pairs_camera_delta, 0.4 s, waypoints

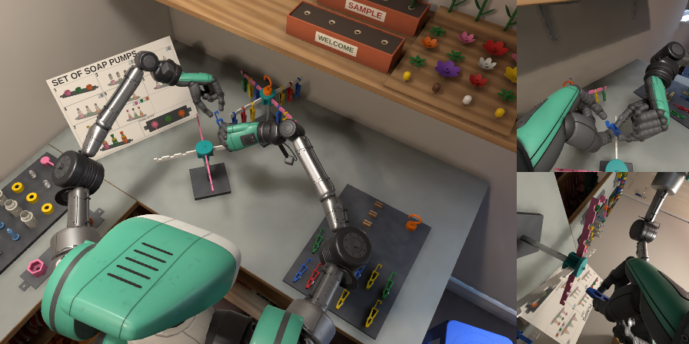R -97 -118 1219, -54 -41 73, -80 54 -28, 2, tips 16 35 124, 16 59 125, 7 45 63, -10 43 56, -22 42 51. L -120 -174 1187, 37 81 45, -82 52 -26, 9, tips 15 -29 124, 15 -64 125, 6 -44 75, -10 -40 66, -21 -39 60. Base. Camera 1181, 0 -58 -82

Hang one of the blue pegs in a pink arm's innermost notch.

R: position x=+0 y=+0 z=+0 rotation rx=-0.3 ry=+0.0 rz=+0.3 grip=-2 thumb thumb_x=+1 thumb_y=+10 thumb_z=-3 index index_x=+2 index_y=-11 index_z=-4 middle middle_x=+0 middle_y=+0 middle_z=+0 ring ring_x=+0 ring_y=+0 ring_z=+0 little little_x=+1 little_y=-1 little_z=+0 | L: position x=+0 y=+1 z=+0 grip=-6 thumb thumb_x=+0 thumb_y=-5 thumb_z=+0 index index_x=+1 index_y=+4 index_z=+0 middle middle_x=+0 middle_y=+1 middle_z=+0 ring ring_x=+0 ring_y=+1 ring_z=-1 little little_x=+1 little_y=-1 little_z=+0 | base forward=+0 left=+0 turn_left=+0.0
